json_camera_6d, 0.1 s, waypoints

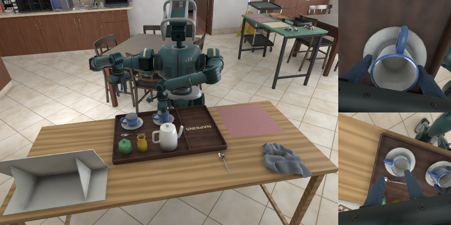R -277 -115 1331, 4 83 55, 78 -37 51, 39. L -36 19 1429, 4 83 56, -10 -56 82, 88. Base. Camera 863, -4 -83 -56
{"right": {"position": [-0.277, -0.115, 1.331], "rotation": [-0.630, -0.409, 0.659, 0.775, -0.374, 0.509], "gripper": 0.039}, "left": {"position": [-0.036, 0.019, 1.429], "rotation": [-0.994, 0.089, -0.063, -0.102, -0.557, 0.825], "gripper": 0.088}, "base": [0.000, 0.000, 0.000]}

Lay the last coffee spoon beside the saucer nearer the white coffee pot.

{"right": {"position": [-0.277, -0.114, 1.331], "rotation": [-0.636, -0.407, 0.656, 0.771, -0.377, 0.513], "gripper": 0.039}, "left": {"position": [-0.036, 0.019, 1.429], "rotation": [-0.994, 0.089, -0.063, -0.102, -0.558, 0.824], "gripper": 0.090}, "base": [0.000, 0.000, 0.000]}
